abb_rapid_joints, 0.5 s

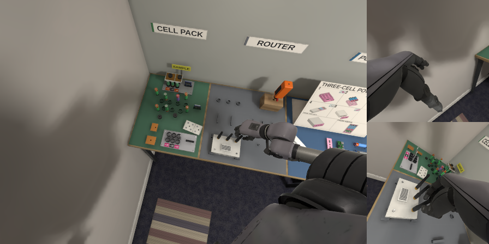R joints -54 43 112 25 -17 5, 198 -413 128, 0 0 -100, 96 29 0, 14, tips 15 32 124, 22 61 125, 5 61 125, -11 40 66, -27 37 59. L joints -63 8 141 -15 -35 49, 195 293 269, 22 -20 -96, -89 -45 -11, 96, tips 15 12 123, 26 -105 124, 5 -106 125, -16 -106 122, -40 -102 103. Torso joints 675. Base. Camera 202 -37 960, 27 -24 -93, -66 -75 0
T_ROB_R: MoveAbsJ [-54.2,43.0,111.8,25.3,-16.5,5.4], vmax, fine, tool0;
T_ROB_R: g_MoveTo 13.6;
T_ROB_R: Set_thumb [15.3,32.4,124.1];
T_ROB_R: Set_index [21.7,61.1,124.7];
T_ROB_R: Set_middle [5.0,60.9,125.0];
T_ROB_R: Set_ring [-11.3,40.2,65.7];
T_ROB_R: Set_little [-27.0,37.3,59.4];
T_ROB_L: MoveAbsJ [-63.2,8.0,141.2,-15.4,-34.6,49.2], vmax, fine, tool0;
T_ROB_L: g_MoveTo 96.0;
T_ROB_L: Set_thumb [15.0,12.0,123.1];
T_ROB_L: Set_index [25.9,-105.4,124.4];
T_ROB_L: Set_middle [5.0,-106.2,125.3];
T_ROB_L: Set_ring [-16.1,-106.3,121.7];
T_ROB_L: Set_little [-39.7,-102.0,103.2];
Set_torso [674.9];
Set_base [0.0,0.0,0.0];

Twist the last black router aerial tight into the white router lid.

T_ROB_R: MoveAbsJ [-47.7,60.6,109.0,91.9,-30.8,-71.7], vmax, fine, tool0;
T_ROB_R: Set_thumb [15.4,32.2,124.1];
T_ROB_R: Set_index [21.4,61.2,124.7];
T_ROB_R: Set_middle [5.0,60.0,125.0];
T_ROB_R: Set_ring [-11.5,40.0,65.3];
T_ROB_R: Set_little [-27.2,37.2,59.5];
T_ROB_L: MoveAbsJ [-63.1,7.9,141.2,-15.5,-34.7,49.2], vmax, fine, tool0;
Set_base [-0.1,0.0,0.0];
